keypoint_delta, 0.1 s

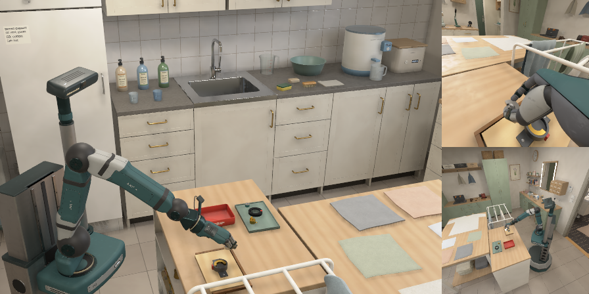R 34 1026 1379, 41 82 40, 75 -5 -66, 10, tips 15 30 124, 16 65 126, 7 44 65. Base. Camera 1104, 0 42 91, 100 0 0

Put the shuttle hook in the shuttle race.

R481503470511503485495504496t501508498i500494499m500500500 B500500500
